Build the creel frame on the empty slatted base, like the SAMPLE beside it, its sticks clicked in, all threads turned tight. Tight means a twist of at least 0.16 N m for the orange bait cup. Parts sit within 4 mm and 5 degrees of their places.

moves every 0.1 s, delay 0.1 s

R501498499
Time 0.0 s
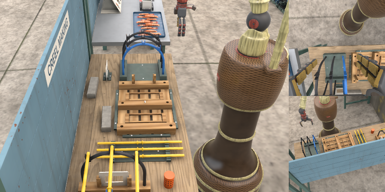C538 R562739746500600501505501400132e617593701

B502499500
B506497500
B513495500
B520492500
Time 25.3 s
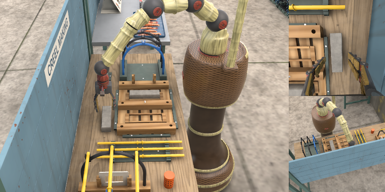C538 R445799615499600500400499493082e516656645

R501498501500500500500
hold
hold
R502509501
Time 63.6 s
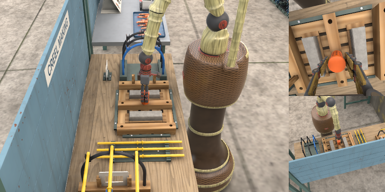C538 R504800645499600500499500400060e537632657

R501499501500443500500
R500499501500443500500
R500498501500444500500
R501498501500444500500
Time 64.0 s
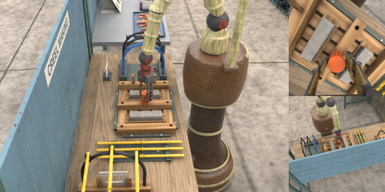C538 R504801645499600500571500430060e537633657

R501498501500443500500
R501498501500443500500
R501498501500443500500
R501499501500444500486
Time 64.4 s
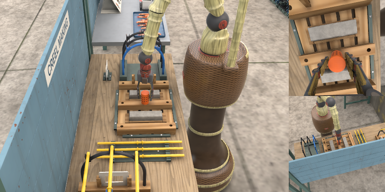C538 R504800645499600500600501501060e537632657

R501499501500444500500
R501499501500444500500
R501498501500450500500
R501498501500459500500
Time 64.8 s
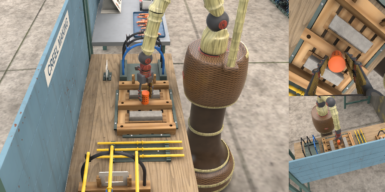C538 R504800645499600500570500571060e536632657

R501498501500475500500
R501499501500492500500
R502499501500514500500
R502499501500532500500
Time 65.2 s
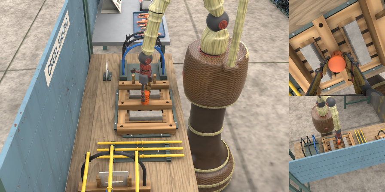C538 R504800645499600501538500593049e536632657

R502499501499547500500
R502499501499555500500
R502499501500558500500
R501499501500558500500
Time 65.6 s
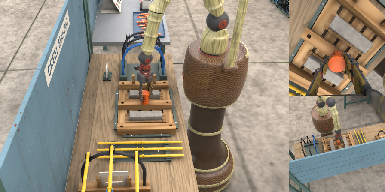C538 R504800645500600500582500557049e536632657

R501499501500558500500
R501499500500559501500
R501499500500559501500
R501499500500559501500
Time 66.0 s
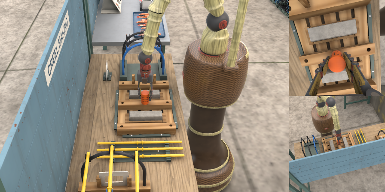C538 R504800645500600500598500479049e536632657

R501499500500558500500
R501499501500558501500
R501499501500558501500
R501499501500559501500
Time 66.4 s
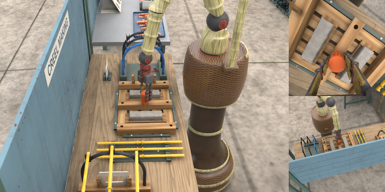C538 R504800645499600500552500415049e536632657

R501499501500559500500
R501499501500559500500
R501499501500558501500
R500499501500558501500
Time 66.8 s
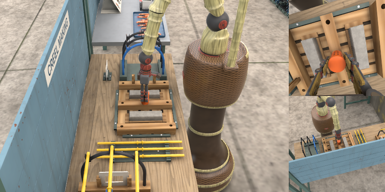C538 R504800645499600500473500404049e537632657

R501499501500558500500
R501499501499558500500
R501499501499552501500
R501499501500545501500
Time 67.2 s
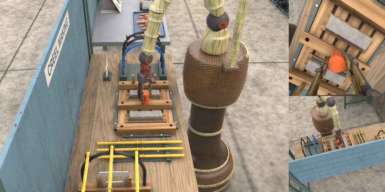C538 R504800645499600500412499453049e537633657

R501499501500538501500
R501499501500533501500
R501499502500530501500
R501499502500530501500
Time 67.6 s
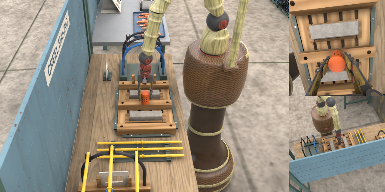C538 R504801645499600500400499507049e537633657

R501499501500531501500
R501499501500531501500
R501499501500531500506
R501499501500531500500
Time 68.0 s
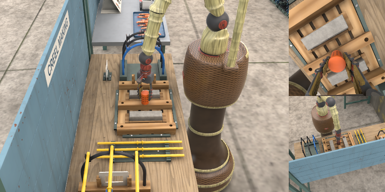C538 R504801645499600501411499546049e537633657

R501498501499532501500
R501498501499530501500
R501498501500520500500
R501498501500509500500
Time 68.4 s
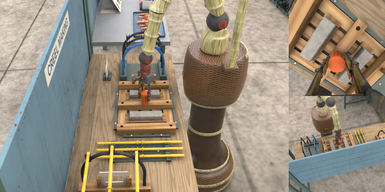C538 R504801645499600500437499578049e538633657

hold
hold
hold
hold
R501498501500501501517
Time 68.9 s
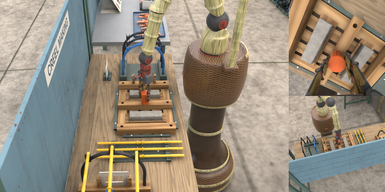C538 R504801645499600500443500582049e538633657

hold
hold
hold
hold
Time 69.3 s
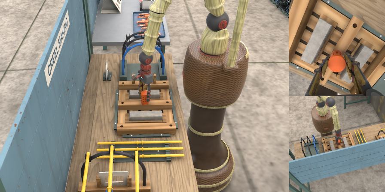C538 R504801645499600500443499582056e538633657

hold
R500499501
hold
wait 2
R501487501
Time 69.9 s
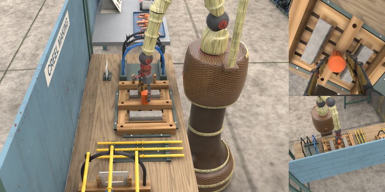C538 R504801645499600500443499582066e538633657

R501476501
R500465501500500500500
R500463503500499499466
R491467512500496500500
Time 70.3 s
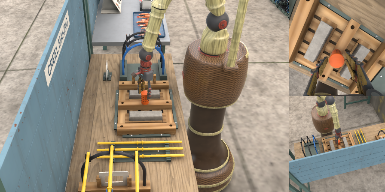C538 R504793645499600500443499582066e542627659

R483475524500493500500
R474484536500490499500
R469490543500488499500
R466494545500486500500
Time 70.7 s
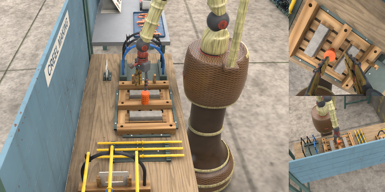C538 R498783653499600500436499577053e544620666

R467497545501486500500
R467498545501486501500
R468500546501486501500
R468500546501486501500
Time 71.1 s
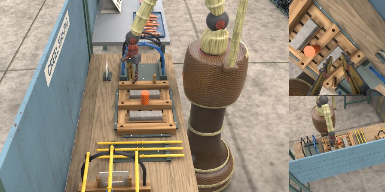C538 R484782671500600500423500564032e538622677

R467500546501486501500
R466500545501486501500
R467500545500486500500
R467500545500486500500
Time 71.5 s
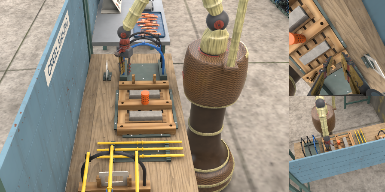C538 R470782690499600500412499547032e531627687

R467500546501486501500
R467500546501486501500
R467500545501486501500
R467501544501486501500
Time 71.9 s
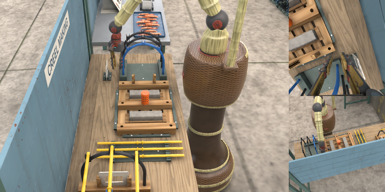C538 R456783708500600500404500529032e525634697

R467502544501486501500
R468503543500486501500
R471505540500487501500
R478507530501489501500
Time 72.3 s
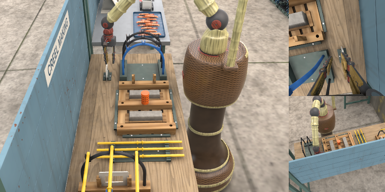C538 R442784726500600500400500509032e519644707

R487507519501492501500
R495504508501495501500
hold
hold
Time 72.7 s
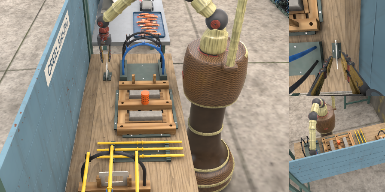C538 R435788736499600500400499497032e515652712

hold
hold
hold
hold
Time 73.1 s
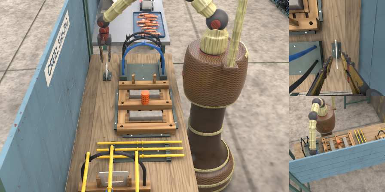C538 R435787736499600500400499497032e515652712

R501498498
R501498497
hold
hold
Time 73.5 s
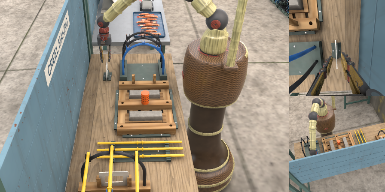C538 R435787735499600500400499497032e515652712

hold
R502506500
R503514501
R504523501500500499500
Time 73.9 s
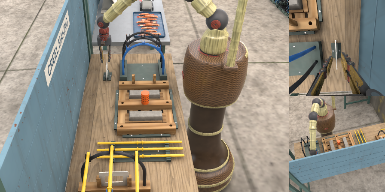C538 R435789735499600500400499497032e515652712

R502524500500500500484
R502522499
R501515499
R502506499
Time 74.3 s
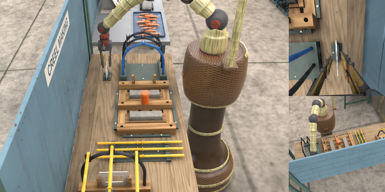C538 R436799736500600500400500497032e513660713

R502501499
hold
R501498499500500500482
hold
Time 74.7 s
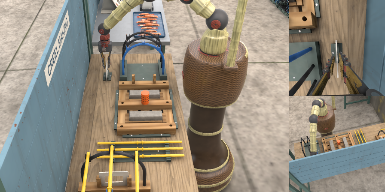C538 R436800736499600500400499497015e512661713

hold
hold
hold
hold
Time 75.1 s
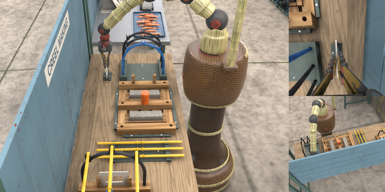C538 R436800736499600500400499497003e512661713

hold
hold
R501488499
R501476499
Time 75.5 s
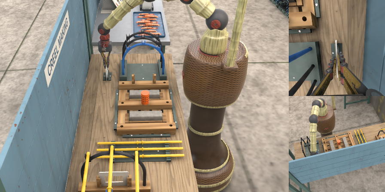C538 R436800736499600500400499497003e512661713

R501465499501498500500
R502461499500495500500
R502456499500489500500
R503453499500484499500
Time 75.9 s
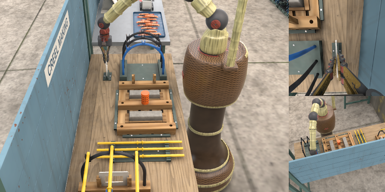C538 R436787736499600501400499492003e515653712

R505453497500481499500
R509457494500481499500
R513462492500481500500
R516467490500481500500
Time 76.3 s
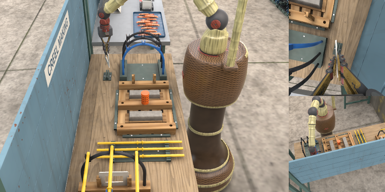C538 R438770734499600501406499467003e520640710

R520472489500481499500
R524476487500481499500
R528482484500480499500
R531486482500480500500
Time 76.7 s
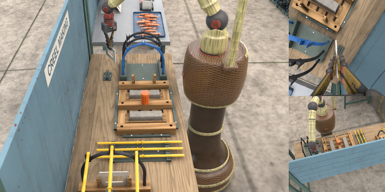C538 R446760730499600501418499443003e528629707

R534491480500481499500
R538495479499481499500
R541500477499481499500
R544503476500481500500
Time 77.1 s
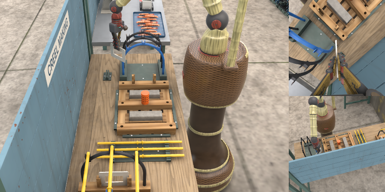C538 R460757722499600500437500423003e536619703

R546505475500481499500
R546506475500481499500
R545507475500481499500
R544507476500481499500
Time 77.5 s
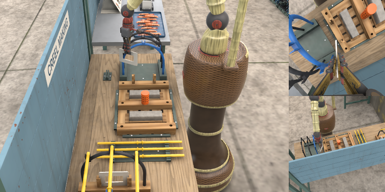C538 R478760712499600501459500409003e546613698

R542508477499481499500
R540510479499481500500
R536514481499482500500
R531515484500483500500
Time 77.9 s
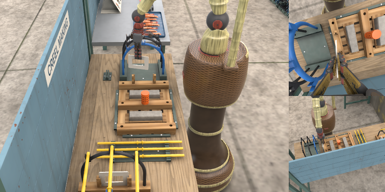C538 R495764703499600500485500401003e553609694

R521516489500486499500
R511513495500490500500
R505509498
R502502500
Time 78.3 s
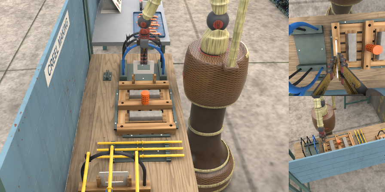C538 R502771699499600500503501400003e553610692

R501498500500500500500
hold
hold
hold
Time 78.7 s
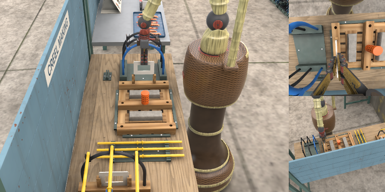C538 R502771699499600500503500400003e553611692

R500499501
R500499502
hold
hold
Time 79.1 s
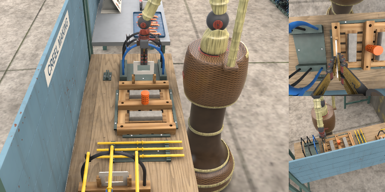C538 R502771699499600500503500400003e553611692

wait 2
R502500500500499500500
R503502500
R503503500
R502503500
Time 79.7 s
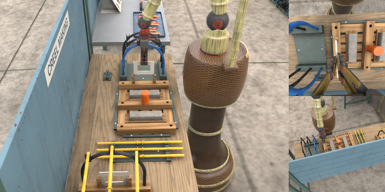C538 R502772699499600500504501400003e552611692

R501503500
R501503500
R501503500
R501503500
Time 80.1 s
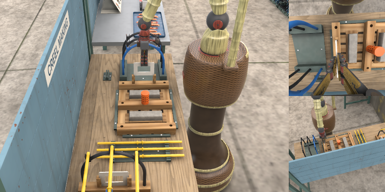C538 R502774699499600500504501400003e551612692

hold
hold
R501498501
hold
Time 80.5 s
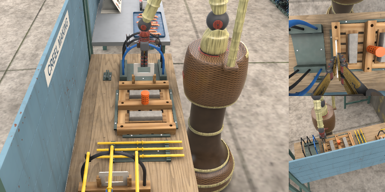C538 R502775699499600500504501400003e550613692

hold
R501507500
R501515500
R501523500e478517503
R501524500
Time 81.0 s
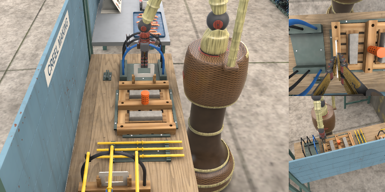C538 R502778699499600500504500400003e548615693

R501522500
R502517501
R502510501
R502507500
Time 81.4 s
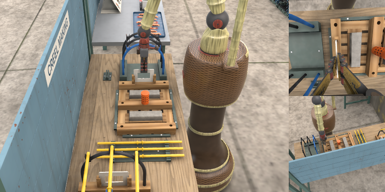C538 R502787699500600500504500400003e542621694

hold
hold
hold
R501499500
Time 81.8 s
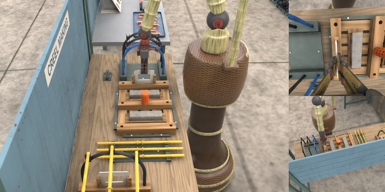C538 R502789699499600500504501400003e540623694

hold
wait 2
R501499501500500500522
hold
hold
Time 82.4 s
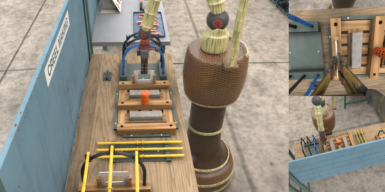C538 R502789699499600500504500400003e541623694

hold
R500498500
hold
hold
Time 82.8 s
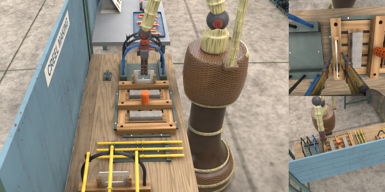C538 R502789699499600500504500400028e540623694

hold
hold
hold
hold
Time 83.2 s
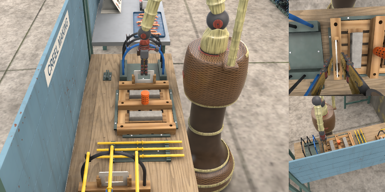C538 R502789699499600501504501400028e540623694

R501489500
R502478500500500500512
R501463501
R503454502
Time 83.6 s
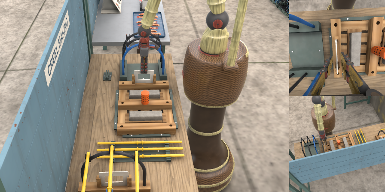C538 R502784699499600501504501400028e543620693

R500447505
R500445508
R499446513
R500448518499500499500
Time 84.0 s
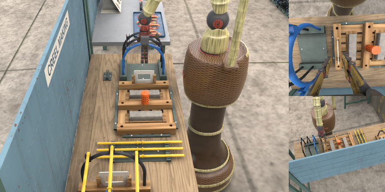C538 R502763701499600501504501400040e556607692

R499452526
R499456533
R499463541
R499470546
